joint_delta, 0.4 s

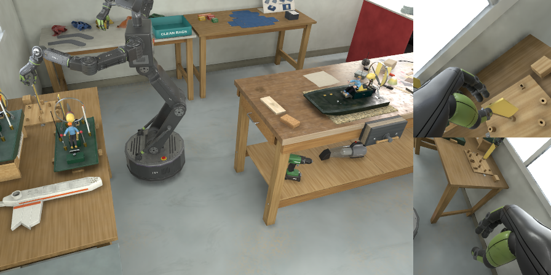R joints 54 109 -36 119 133 -72 -39, 302 -362 295, 0 1 -100, 58 82 1, 24, tips 15 28 124, 24 66 125, 6 66 125, -10 40 66, -22 39 60. L joints 89 43 -74 63 63 -71 32, 670 351 229, 1 0 -100, -98 -20 -1, 18, tips 15 -30 125, 24 -63 125, 7 -63 126, -10 -41 66, -22 -39 59. Torso joints 459. Base. Camera -189 2244 1231, -9 -78 -62, -99 11 1

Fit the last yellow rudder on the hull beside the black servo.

R500500500500500500500501t500500500r500500500l500500500 L486497498501493506511499t500500500i500500500m500500500r500500500l500500500 B500500500
